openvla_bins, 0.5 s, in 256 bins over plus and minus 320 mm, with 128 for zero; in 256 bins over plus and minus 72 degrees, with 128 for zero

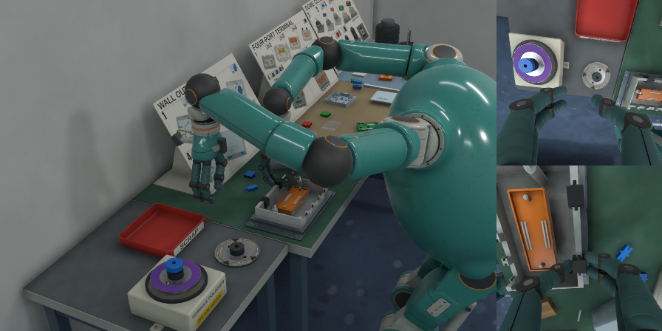R 85 40 1728, 5 86 51, -88 -20 43, 16, tips 0 -17 145, 12 16 147, -12 16 146. L -79 54 1387, 5 87 50, 42 -47 78, 36, tips 0 27 146, 12 -26 147, -12 -26 147. Base. Camera 955, -5 -87 -50

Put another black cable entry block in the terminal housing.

128 132 130 128 127 127 2 128 128 128 128 128 128 128 128 128 128 128 128 128 128 128 73 128 128 128 128 128 128 128 128 128 128 128 128
